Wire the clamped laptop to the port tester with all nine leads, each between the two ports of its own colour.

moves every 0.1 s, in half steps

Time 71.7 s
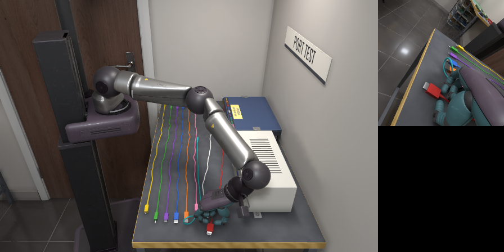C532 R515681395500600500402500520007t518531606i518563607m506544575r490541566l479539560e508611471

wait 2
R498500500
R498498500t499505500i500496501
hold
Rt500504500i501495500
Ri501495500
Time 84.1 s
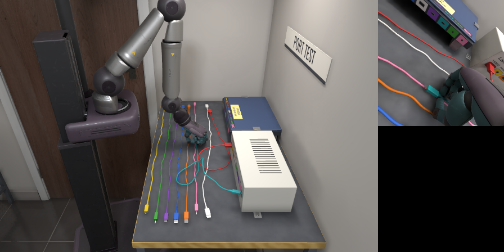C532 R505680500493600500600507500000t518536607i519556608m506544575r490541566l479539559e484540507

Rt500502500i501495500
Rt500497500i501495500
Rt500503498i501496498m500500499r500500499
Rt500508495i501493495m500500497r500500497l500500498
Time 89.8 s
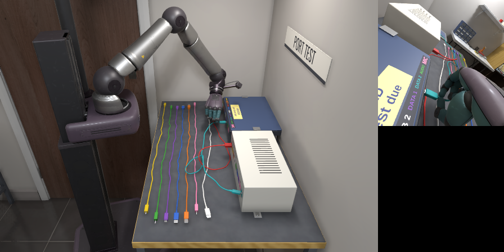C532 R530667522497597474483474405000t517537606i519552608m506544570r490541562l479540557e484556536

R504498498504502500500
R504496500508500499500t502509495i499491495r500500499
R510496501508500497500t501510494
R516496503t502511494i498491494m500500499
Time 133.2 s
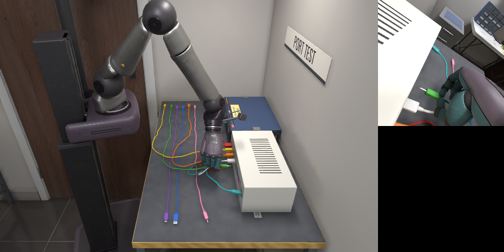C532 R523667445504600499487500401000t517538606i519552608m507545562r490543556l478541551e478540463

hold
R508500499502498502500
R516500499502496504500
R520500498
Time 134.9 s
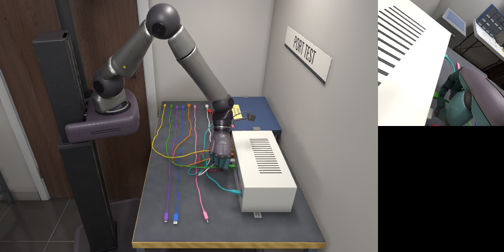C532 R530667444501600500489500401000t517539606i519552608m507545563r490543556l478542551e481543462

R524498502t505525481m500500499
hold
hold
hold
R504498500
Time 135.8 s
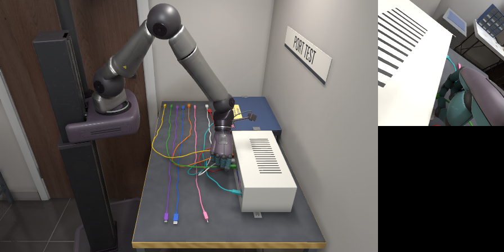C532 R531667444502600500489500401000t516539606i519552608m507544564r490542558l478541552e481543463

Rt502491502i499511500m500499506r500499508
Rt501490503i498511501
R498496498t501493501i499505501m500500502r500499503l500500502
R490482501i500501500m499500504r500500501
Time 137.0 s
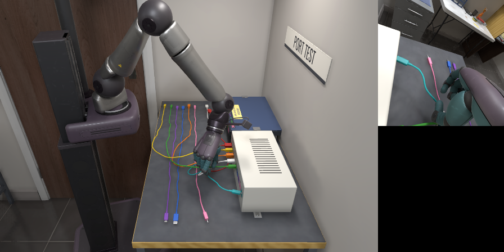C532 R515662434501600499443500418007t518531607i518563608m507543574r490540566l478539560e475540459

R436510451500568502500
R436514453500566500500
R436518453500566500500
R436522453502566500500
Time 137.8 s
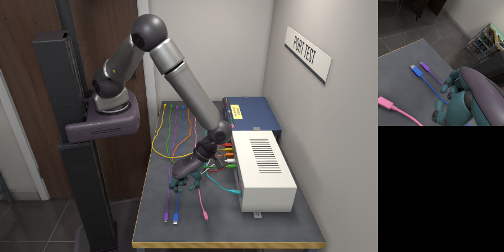C532 R494669417500600500402500482006t518532607i518563608m507543574r490540566l478539560e472547445

R457520467500546500500
R468514476500534500500
R477508484500522500500
R485504493500512500500
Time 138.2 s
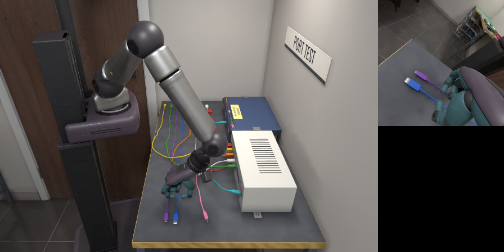C532 R489672413500600500400500502006t518532607i518563608m507543574r490540566l478539560e470550440

hold
hold
hold
R497512486
R498526474
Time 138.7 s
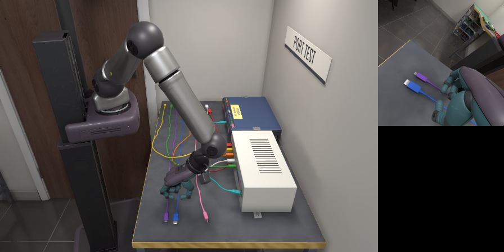C532 R488672413500600500400500504006t518532607i518563608m507543574r490540566l478539560e470551439

R496540468
R498542474500498500500
R498532476
R498520476
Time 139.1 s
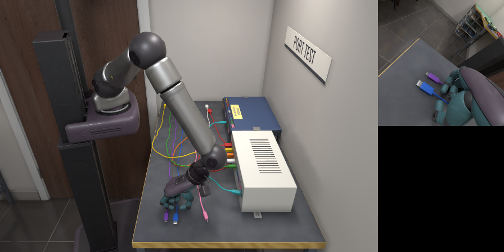C532 R488680407500600500400500503006t518532607i518563608m507543574r490540566l478539560e471557435

R496508480
hold
R496504494
hold
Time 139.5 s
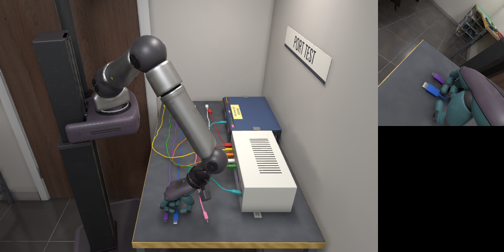C532 R488680405499600500400499503006t518532607i518562607m507543574r490540566l478539560e472558434

hold
R494504498
R494506498
Ri500502502
R494506498t499504500i500497502
Ri500497501
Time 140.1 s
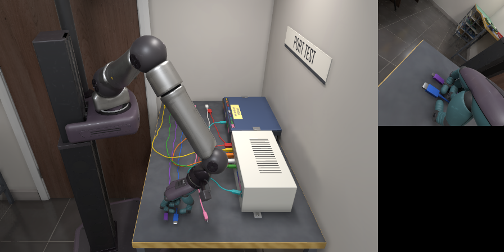C532 R488680405499600500400499503005t518532607i518561607m507543574r490540566l478539560e472558434

Rt500504500i501496501
Rt500503499i500496500
Ri500496501
R496502500502500498500t500502500i500496501
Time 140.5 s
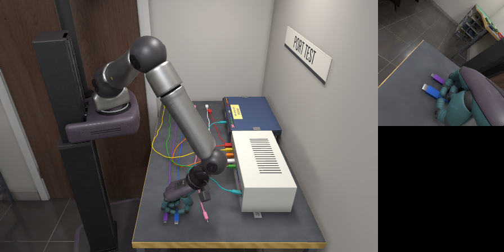C532 R488681405499600500400499503000t517537606i519555607m507543574r490540566l478539560e471559434

Rt500498500i500500501
R498504500t501503498i501496498m500500499r500500499l501500499
Rt502509495i502492495m500500497r500500497l501500497
Rt502512494i502489494
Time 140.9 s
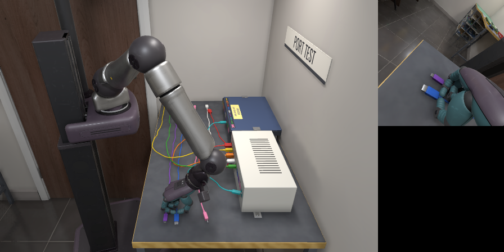C532 R487681405500600500400500503000t518537606i520553607m507543573r490540565l479539558e471558434

R500500500m500500497r500500497
R500486500i501491495m500500497r500500497l501500498
R500470502500498500500m500500497l501501498
R507454512500488500500t501508496i501492496m500500497r500500497l500501498
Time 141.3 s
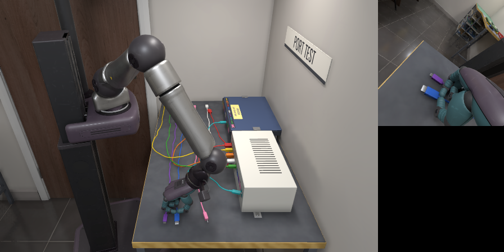C532 R488679405500600500400500503000t517538606i519552607m507543569r490540561l479540555e470557434

R514448521498474500500t501505498i501495498m500500497r500500497l500500498
R527450534498458500500t501504498i501496498m500500497l500500498
R535456543498444500500t501505498i501495498m500500497r500501497l500501498
R542462551498436500500l500501498
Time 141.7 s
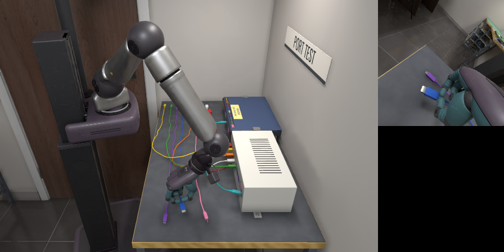C532 R492671409500600500402500481000t517538606i519552608m507543565r490540558l479540553e470549441

R544464553498432500500m500501498
R544468553498432500500i501495497r500501499l500501499
R546472553498432500500t501506497i501494496m500501499
R546478553496432500500i501495497m500501499r500501499
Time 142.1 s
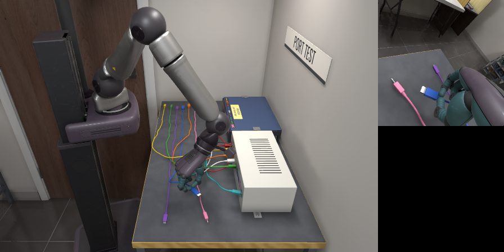C532 R500665418500600498418499443000t517538606i520552608m507544563r490542557l478542551e471542450

R546484555496430500500r499501499
R546492555498430498500r499502499
R544498553498432498500
R544502551498432498500
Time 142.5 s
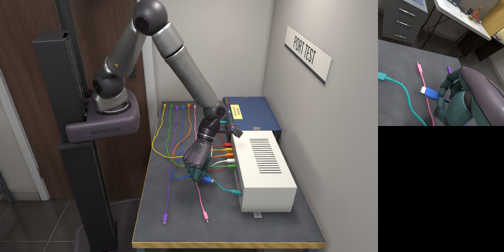C532 R507663426501600497444498417000t518538606i520552608m507545563r490543556l478542551e472538457

R546504551498434498500
R550506544498442498500
R551510536498454498500
R552514522500470498500
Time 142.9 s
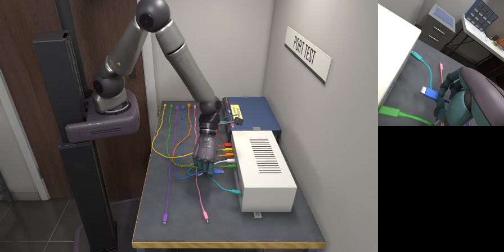C532 R517664435503600496482497402000t518538606i520552608m507545563r490543556l478542551e474538461

R547516510
R532510504
hold
hold
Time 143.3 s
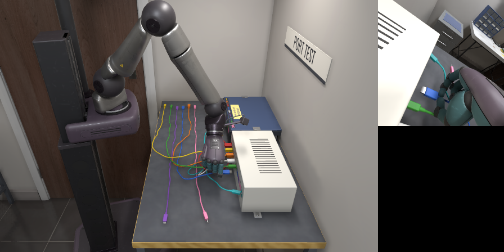C532 R524667436504600497488497401000t518538606i520552608m507545563r490543556l478542551e477540461

hold
R508500497502502502500
R518500497504502504500
R520500498
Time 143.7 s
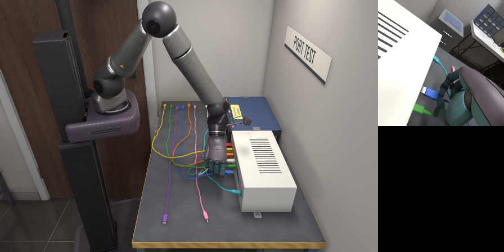C532 R526667436502600498487499401000t518538606i520552608m507545563r490543556l478542551e478541461

R518498499
R514498499
R512498499
R508498501
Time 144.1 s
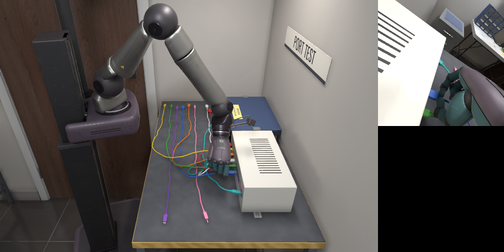C532 R528667436502600499487499401000t517538606i520552608m507545563r490543556l478542551e479543460

hold
R502498502500500500500i500494496
Rt501507497i500493496
Rt501508496i501492495
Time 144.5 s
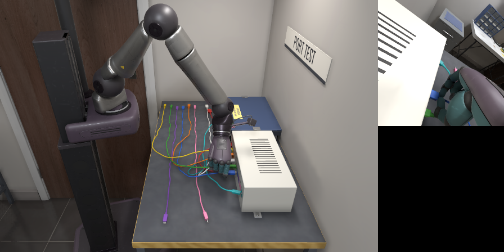C532 R529667436502600499487499401000t517538606i519552608m507545563r490543556l478542551e479543460

Rt502511494i502490494
R506498502t503518489i504484488m500500501r500499501
R512498503t505525482i506478481
R520498504t505525481i506477480
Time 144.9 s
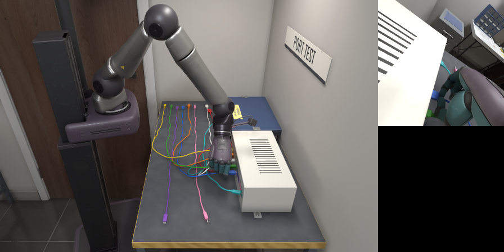C532 R529667436501600499487499401000t517539606i519552608m507545563r490542556l478542551e479543460

R526498504t505525481i506477480r500501500
R524496502
Rt505525481m500500499r500501499
R514496501i506476479
hold
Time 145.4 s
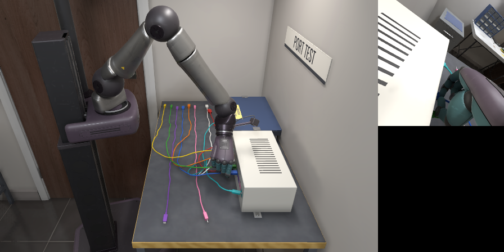C532 R531667436501600499487499401000t516539607i519552608m507545562r490543556l478542551e480544460

hold
R504496500
R496498500i506476479
R496498498t504518487i504483486m500500502r500499502l501499501
Rt502504495i501498495m500499507r500499504l500499503
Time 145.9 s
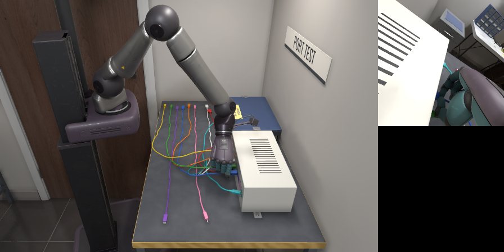C532 R531667436502600499487499401000t517539607i519552608m507545563r490543556l478542551e480544460

R500498500t501493501i499509499m499499511r500496507l501497506
Rt501491502i499511500r500498508l501498507
Rt501491502i498511501
R498494500t501493500i499505500m500500502l500500502
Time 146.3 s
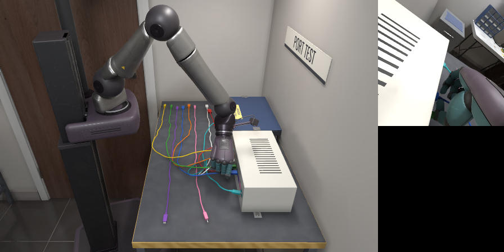C532 R531667436502600499487499401005t517533607i518563608m506544573r490540565l479539559e480543460

R488478501500502500500t502495500i499500500l500500501
R476462498500506500500t502496500i500498500
R457464487500522500500t501500500
R442478476500538500500t499503500i500499500
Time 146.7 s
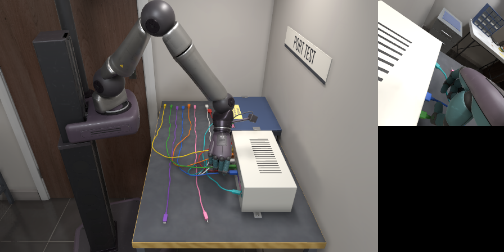C532 R528662435502600499483499401010t518528607i518563608m506544574r490540566l479539559e476540460

R431494465500554502500
R423502460500562502500
R418506454502568502500
R414508454502570500500
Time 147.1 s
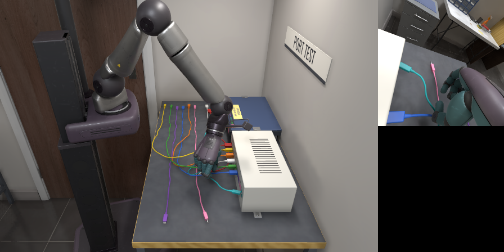C532 R515662429501600499450499413007t517531607i518563608m506544574r490540566l479539560e474539458

R414512452502572500500
R414516454502572502500
R416522454502572502500
R416526454500572502500
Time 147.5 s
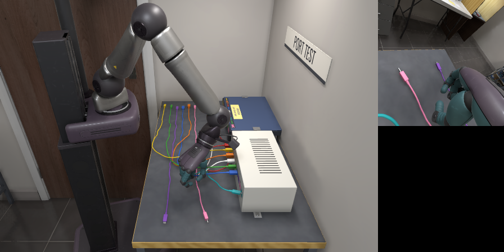C532 R500664421500600500418500443007t517531607i518563608m506544574r490540566l479539560e471542451

R416530456500570500500
R418530456500568500500
R427528462502560500500
R439522467502550500500
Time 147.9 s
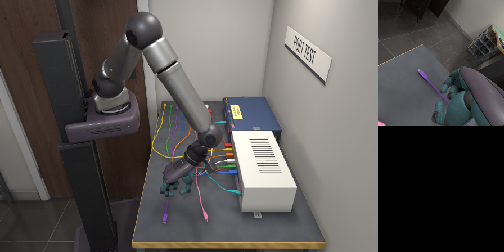C532 R486670413500600500402500481007t517531607i518563608m506544574r490540566l479539560e468546443

R456516475500538500500
R469510484500526500500
R481506493500514500500
hold
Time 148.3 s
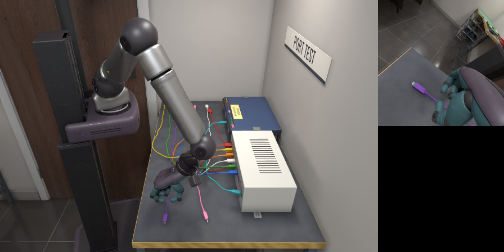C532 R480672410500600500400500499007t517531607i518563608m506544574r490540566l479539560e466548438

hold
hold
R497508492500502500500
R497518482500506500500
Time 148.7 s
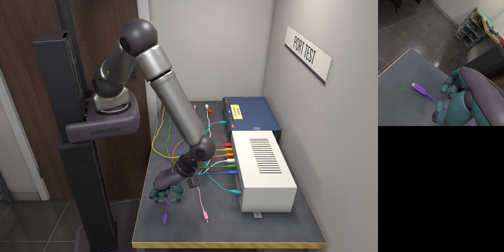C532 R480673409500600500400500500007t517531607i518563608m506544574r490540566l479539560e466549438

R496530474500508500500
R496536474t500504500i500495500
R497534482500504498500
R497528492i500495500
